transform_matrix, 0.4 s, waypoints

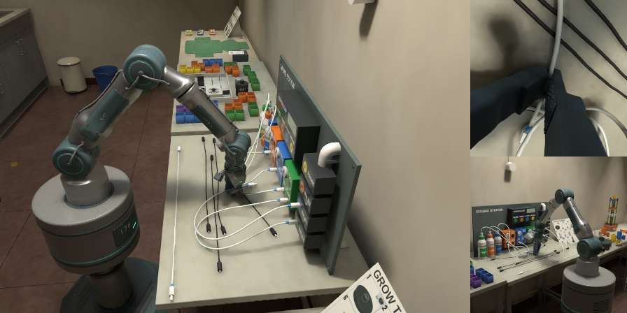R 506 204 12, -19 20 -96, -65 71 28, 4. Base. Camera 821 -759 849, -24 79 -56, 96 30 1
matrix: -0.738 -0.648 -0.188 0.506 -0.675 0.710 0.203 0.204 0.002 0.276 -0.961 0.012; gripper: 0.004
base: 0.000 0.000 0.000

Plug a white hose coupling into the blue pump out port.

matrix: -0.738 -0.648 -0.188 0.496 -0.675 0.710 0.203 0.196 0.002 0.276 -0.961 0.017; gripper: 0.000
